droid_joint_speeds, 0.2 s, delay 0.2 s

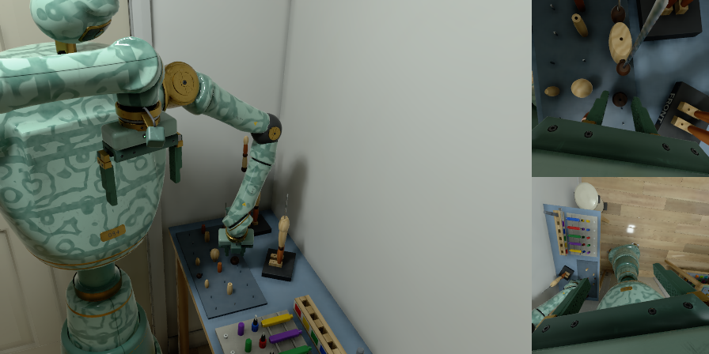R joints 123 17 -93 101 -94 109 -132, 348 -18 645, 0 1 -100, 0 -100 -1, 110. L joints 27 62 -111 91 54 -52 42, 51 447 55, -30 23 -93, 61 79 0, 40. Torso joints 514. Base. Camera 965 -336 1080, -61 60 -51, 67 74 7

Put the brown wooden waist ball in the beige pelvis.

[0.00, 0.00, 0.00, 0.00, 0.00, 0.00, 0.00, 0.00, -0.06, -0.14, 0.01, -0.24, 0.03, 0.12, -0.08, 0.63, 0.000, 0.000, 0.000, 0.00]
